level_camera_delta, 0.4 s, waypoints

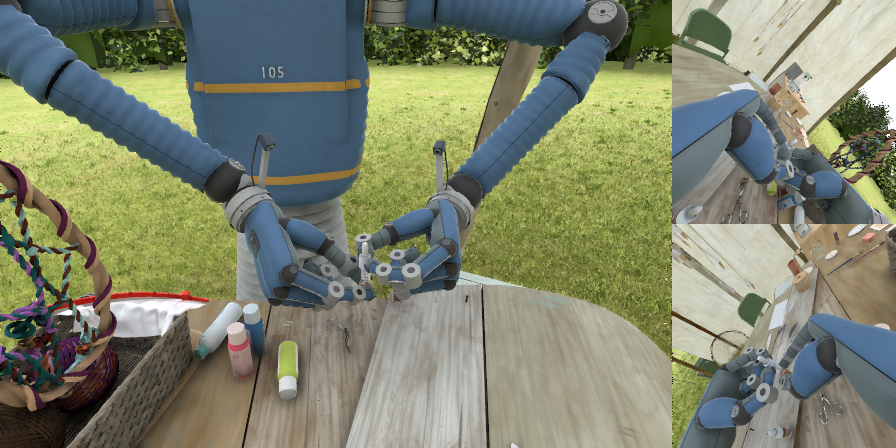R 36 367 502, 92 40 -1, -13 28 -95, 0, tips 18 60 195, 32 97 200, 11 72 102, -18 68 91. L 40 330 495, -94 17 -30, -32 -6 95, 1, tips 29 -54 176, 33 -90 178, 11 -72 101, -19 -69 90. Camera 491, -1 46 89, 100 2 0

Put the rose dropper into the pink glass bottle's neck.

R500500500t512527491i503468487m500500500r500500500 L498503499501543501499t501492497i501507497m500500500r500500500
